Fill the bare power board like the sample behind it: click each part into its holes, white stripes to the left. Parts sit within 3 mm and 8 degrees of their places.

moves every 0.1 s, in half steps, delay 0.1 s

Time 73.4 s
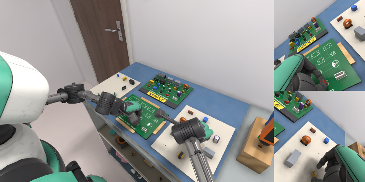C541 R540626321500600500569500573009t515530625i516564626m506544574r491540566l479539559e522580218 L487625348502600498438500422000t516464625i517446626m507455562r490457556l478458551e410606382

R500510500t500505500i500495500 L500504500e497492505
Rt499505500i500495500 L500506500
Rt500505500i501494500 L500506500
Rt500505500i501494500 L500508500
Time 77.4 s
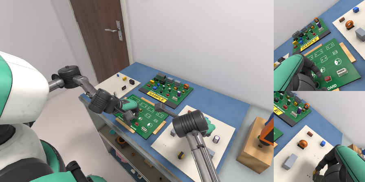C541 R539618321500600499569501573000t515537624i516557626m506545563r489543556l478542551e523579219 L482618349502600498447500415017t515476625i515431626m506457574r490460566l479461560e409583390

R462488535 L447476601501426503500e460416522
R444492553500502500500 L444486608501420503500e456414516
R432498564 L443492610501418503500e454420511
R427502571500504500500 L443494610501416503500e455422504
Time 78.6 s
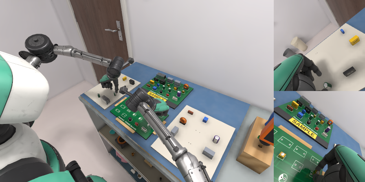C541 R510625350500600500571500570000t515537624i516557626m506545563r489543556l478542551e528587256 L454621402499600500574500433019t515477624i515430626m506457574r490460566l479461560e392550392

hold
hold
R503502499 L504514493500502500500t500496500i500504500
R504502500500498500500 L507526490t500494500i500506500
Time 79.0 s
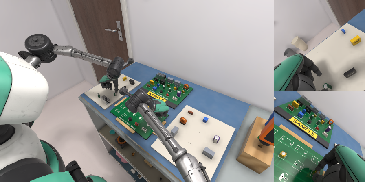C541 R510625350500600501571500570000t515537624i516557626m506545563r489543556l478542551e528587256 L454622401499600500573500432018t515477625i515430626m506457574r490460566l479461560e392550392

R503504499 L506528492499502497500t500494500i500507500
R500504500 L502520496t500495500i500507500
R498504499 L498510499t500495500i500507500
R500504500 Lt500496500i501507500
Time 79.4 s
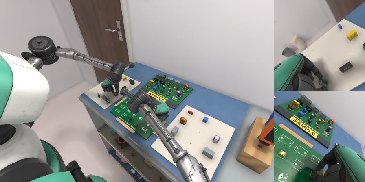C541 R510626350500600501571500571000t515537624i516557626m506545563r489543556l478542551e528587255 L455626400501600500573499432007t515470625i515439626m506457574r490460566l479461560e393552392

R500506500 Lt500495500i501507500
R500506500 Lt500497500i501506500
R500504500 Lt500495499i501506498r500500499
Lt501490496i502511495m500500497r500500497l500500498
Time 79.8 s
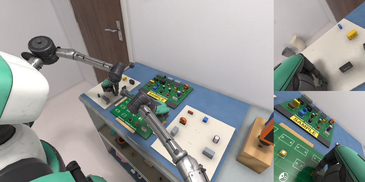C541 R510627350500600501571500571000t515537624i516557626m506545563r489543556l478542551e528587255 L455626400501600500573499432003t515468625i516442627m506457574r490460566l479461560e393552392

Lt501486495i502514494
Lm500500497r500500497l501500497
Rt502510497i502490497 Lt501486496i502514495m500500497r500500497
Rt501503499i501497499 L500492500m500500497r500500497l501499498
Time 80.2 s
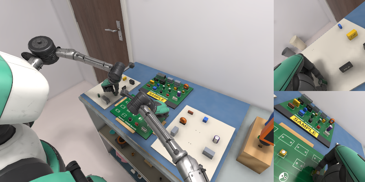C541 R510627350500600501571500571000t515537624i516557626m506545563r489543556l478542551e528587255 L455626400501600500573499432002t515467624i516443626m506456571r490460562l479461557e393552392

R500498500t500499500i500501500 L500484500m500500497r500500497l500500498
Rt500499500 L500470500
Rt500498500i499502500 L500462500m500500497r500500497l500500498
R498498499t500498500i500502500 L500464500
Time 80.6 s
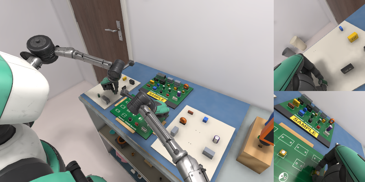C541 R510627350500600501571500571002t515534625i516558626m506545563r489543556l478542551e528587255 L455621401501600500573499432002t515467624i516443626m506456568r490460559l479460554e392551392

R498494499t500495500i499505500m500500502r500499501l500499501 L500472500
R500486500t500496500m500501504r500499502 L500484500t502486496m500500497r500499498l500499498
R500478500t500498500m500499505r500498506l501498505
R496478496m500498507r500499504l501499503
